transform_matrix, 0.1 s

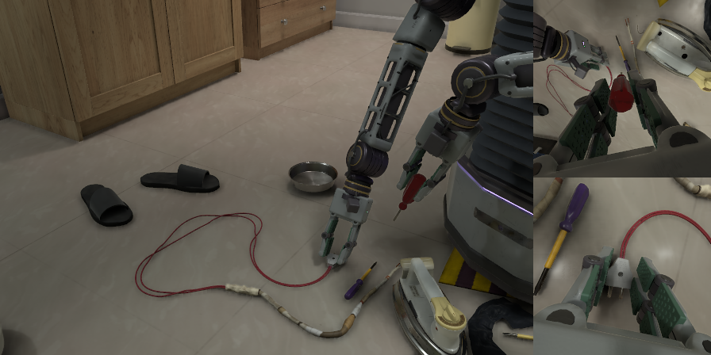R 510 -252 33, 48 18 -86, 50 -86 10, 34. L 452 -87 284, 17 -29 -94, -32 89 -33, 26. Camera 1084 489 756, -41 -77 -49, -88 48 -2
right matrix: 0.722 0.501 0.477 0.510 0.480 -0.859 0.177 -0.252 0.499 0.101 -0.861 0.033; gripper: 0.034
left matrix: -0.933 -0.319 0.166 0.452 -0.356 0.887 -0.294 -0.087 -0.053 -0.333 -0.941 0.284; gripper: 0.026

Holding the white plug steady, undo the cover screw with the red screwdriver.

right matrix: 0.730 0.486 0.480 0.505 0.464 -0.869 0.175 -0.251 0.502 0.095 -0.860 0.033; gripper: 0.028
left gripper: 0.000
